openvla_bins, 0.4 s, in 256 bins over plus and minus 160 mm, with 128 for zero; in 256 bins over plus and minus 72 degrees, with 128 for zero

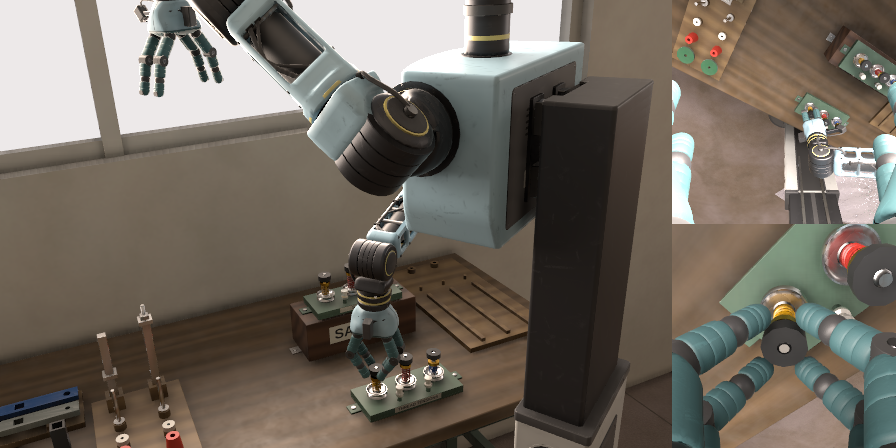R 75 266 1191, 5 92 38, 94 8 -32, 13, tips 18 -15 131, 19 14 131, -19 15 131, -19 -15 131. L -265 -246 1101, 5 93 37, 59 -33 73, 112, tips 19 66 131, 19 -66 131, -19 -66 131, -19 66 131. Base. Camera 777, -5 -93 -37

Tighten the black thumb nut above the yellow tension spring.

128 128 128 124 52 98 9 128 132 128 128 124 128 128 124 128 128 132 128 128 128 128 128 128 128 255 128 128 128 128 128 128 128 128 128 128 128 128 128 128 128
